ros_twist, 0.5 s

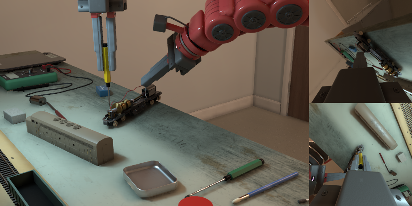R 655 -190 976, 0 0 -100, 76 -65 0, 10. L 528 -247 909, 23 -75 -62, 45 65 -61, 0. Camera 991 447 1140, -54 -78 -32, -82 58 -3

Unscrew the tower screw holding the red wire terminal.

right_twist: {linear: {x: 0.000, y: 0.001, z: 0.002}, angular: {x: 0.00, y: 0.00, z: -1.11}}
right_gripper: {position: 0.001}
left_twist: {linear: {x: 0.000, y: 0.000, z: 0.000}, angular: {x: 0.00, y: 0.00, z: 0.00}}
left_gripper: {position: 0.000}
